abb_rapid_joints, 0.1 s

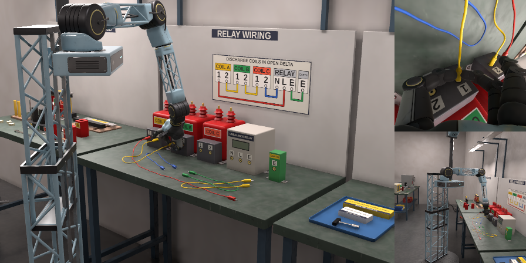R joints -65 83 -14 95 -56 -46 -11, 351 617 60, -19 58 -79, -65 53 54, 6, tips 0 -18 157, 30 94 177, 0 10 160, -30 94 177. Torso joints 928. Base. Camera 459 -1898 763, 1 97 -24, 100 -1 0
MoveAbsJ [-65.3,83.2,-13.8,94.7,-56.0,-46.4,-11.2], vmax, fine, tool0;
g_MoveTo 5.6;
Set_thumb [0.0,-18.5,156.9];
Set_index [30.3,94.2,176.6];
Set_middle [0.0,10.4,160.2];
Set_ring [-30.3,94.2,176.6];
Set_torso [928.3];
Set_base [0.0,0.0,0.0];

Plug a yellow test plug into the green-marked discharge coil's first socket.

MoveAbsJ [-65.2,83.1,-13.8,94.1,-56.6,-46.3,-10.7], vmax, fine, tool0;
g_MoveTo 5.5;
Set_thumb [0.0,-19.5,156.9];
Set_index [30.3,94.1,176.7];
Set_middle [0.0,10.4,161.2];
Set_ring [-30.3,93.7,176.6];
